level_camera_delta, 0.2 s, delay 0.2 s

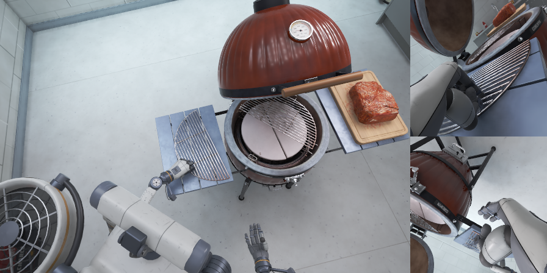R 152 1171 73, -7 -9 99, -2 100 9, 41, tips 21 44 80, 21 100 125, 4 99 125, -13 101 122, -38 122 87. L -157 1255 368, 41 85 33, -68 53 -51, 0, tips 21 -44 80, 17 -51 125, 6 -44 74, -10 -40 66, -22 -38 60. Camera 2108, -7 91 40, 100 7 0

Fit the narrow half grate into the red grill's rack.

R500500500500500500499t500500500i500500500m500500500r500499500l500500500 L504506494499501500500t500500500i501504499m500500500r500500500l500500501
